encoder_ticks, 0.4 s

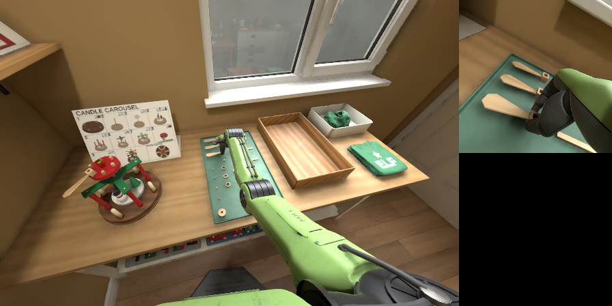R joints 47 -10 47 -57 2, 716 -20 26, -1 14 -99, 100 10 0, 5, tips 15 32 125, 16 61 126, 6 44 73, -10 40 65. Torso joints 668. Base. Camera 129 -8 642, 68 -6 -73, -9 -100 0
2580,1933,2587,1396,2073,5,15,32,125,16,61,126,6,44,73,-10,40,65,668,0,0,2048

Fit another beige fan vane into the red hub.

2580,1933,2594,1389,2073,0,15,37,124,16,56,124,6,44,70,-10,41,61,668,0,0,2048
